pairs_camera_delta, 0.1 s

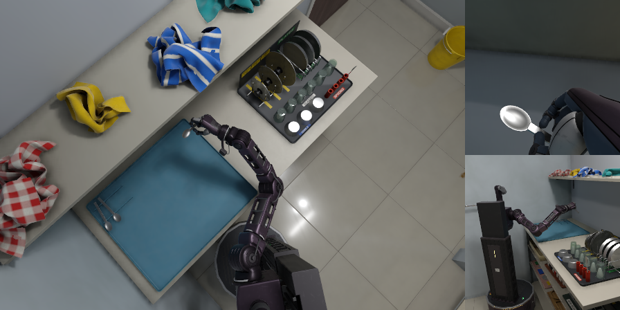R -160 -108 1066, -87 8 49, -38 -76 -53, 1, tips 15 28 90, 16 48 91, 5 36 55, -8 34 49, -17 32 45. Base. Camera 1290, 0 -21 -98

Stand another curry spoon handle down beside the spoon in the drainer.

position x=+1 y=-1 z=+1 rotation rx=-0.1 ry=-0.1 rz=+0.0 grip=-1 thumb thumb_x=+0 thumb_y=+4 thumb_z=-1 index index_x=+1 index_y=-4 index_z=-2 middle middle_x=+0 middle_y=+0 middle_z=+0 ring ring_x=+0 ring_y=+0 ring_z=+0 little little_x=+0 little_y=+0 little_z=+0 | base forward=-20 left=-17 turn_left=-3.4
